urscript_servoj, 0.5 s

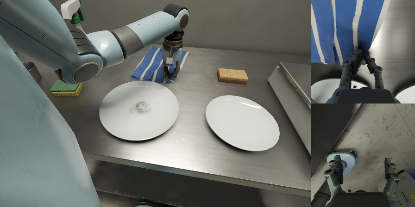R joints 22 20 70 19 -94 -7, 485 -406 888, 0 0 -100, 0 -100 0, 104. L joints 17 27 78 26 -96 37, 455 437 908, 0 0 -100, 67 -74 0, 5. Torso joints 610. Camera 116 64 1289, 39 55 -73, 82 -58 0
servoj([0.3902, 0.3509, 1.2300, 0.3242, -1.6359, -0.1162]) # right
rq_move(0) # right
servoj([0.3010, 0.4652, 1.3644, 0.4455, -1.6815, 0.6383]) # left
rq_move(244) # left
set_torso([0.610])

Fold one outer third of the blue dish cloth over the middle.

servoj([0.3915, 0.3494, 1.2310, 0.3216, -1.6382, -0.1151]) # right
servoj([0.2980, 0.4769, 1.3681, 0.4575, -1.6936, 0.6342]) # left
rq_move(246) # left
